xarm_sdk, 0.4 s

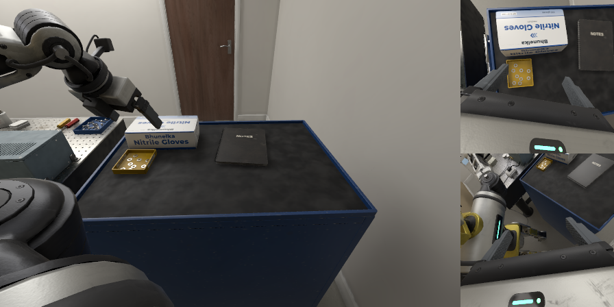R 302 -46 1271, -22 72 -66, 98 17 -14, 110. L 268 521 1113, 49 28 -83, 45 -89 -3, 110. Camera 105 60 1312, 60 56 -57, 68 -73 0
right.set_servo_cartesian([302.5, -46.0, 1270.9, -168.2, -47.6, 91.0])
right.set_gripper_position(850)
left.set_servo_cartesian([267.9, 521.4, 1112.8, -177.7, -33.9, 25.5])
left.set_gripper_position(850)

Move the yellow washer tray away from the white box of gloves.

right.set_servo_cartesian([302.5, -45.8, 1270.8, -168.2, -47.6, 91.0])
left.set_servo_cartesian([252.5, 569.3, 1035.6, -179.6, -25.1, 40.6])
